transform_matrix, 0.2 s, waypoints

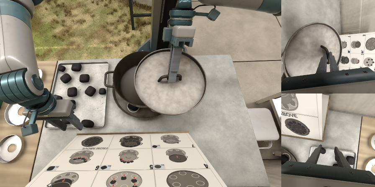R 761 -492 897, 26 0 -97, 0 -100 0, 55. L 615 -105 1004, 64 -7 -77, 77 2 64, 11. Camera 823 -205 1426, -34 -2 -94, 2 100 -3
right matrix: 0.966 0.003 0.258 0.761 0.002 -1.000 0.003 -0.492 0.258 -0.003 -0.966 0.897; gripper: 0.055
left matrix: 0.029 0.771 0.636 0.615 0.997 0.024 -0.074 -0.105 -0.072 0.636 -0.768 1.004; gripper: 0.011

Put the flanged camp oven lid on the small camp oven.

right matrix: 0.966 0.003 0.259 0.760 0.003 -1.000 0.002 -0.492 0.259 -0.002 -0.966 0.898
left matrix: 0.037 0.766 0.642 0.585 0.996 0.022 -0.084 -0.169 -0.078 0.642 -0.762 1.010; gripper: 0.000
